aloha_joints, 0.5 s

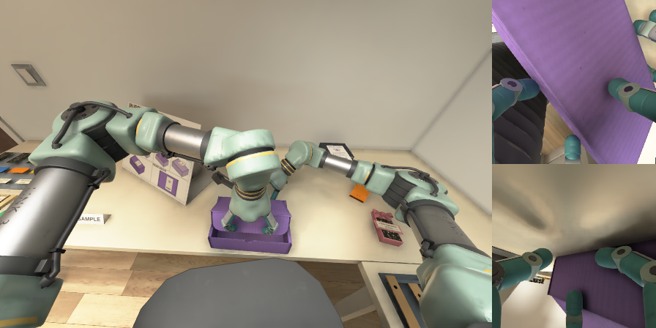R joints 70 43 -78 93 -81 75 19, 481 -79 36, -18 74 -65, -97 -5 22, 49, tips 0 -32 147, 28 16 147, -28 17 146. L joints 101 5 -87 122 -123 110 70, 342 -51 127, 15 -3 -99, 97 -19 16, 75, tips 0 45 147, 39 -24 147, -39 -24 147. Torso joints 270. Base. Head -7 40. Camera 110 -12 515, 76 -9 -65, -12 -99 0
[1.764, 0.088, -1.514, 2.126, -2.144, 1.917, 1.228, 0.53, 0.000, 0.045, 0.147, 0.039, -0.024, 0.147, -0.039, -0.024, 0.147, 1.228, 0.743, -1.364, 1.617, -1.412, 1.302, 0.337, 0.35, 0.000, -0.032, 0.147, 0.028, 0.016, 0.147, -0.028, 0.017, 0.146, 0.270, 0.000, 0.000, 0.000, -0.122, 0.700]

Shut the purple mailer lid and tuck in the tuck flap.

[1.727, 0.080, -1.558, 2.178, -2.257, 1.914, 1.290, 0.51, 0.000, 0.046, 0.146, 0.038, -0.021, 0.147, -0.040, -0.021, 0.147, 1.229, 0.744, -1.363, 1.619, -1.411, 1.301, 0.341, 0.35, 0.000, -0.032, 0.147, 0.029, 0.019, 0.147, -0.028, 0.017, 0.147, 0.269, 0.000, 0.000, 0.000, -0.122, 0.700]
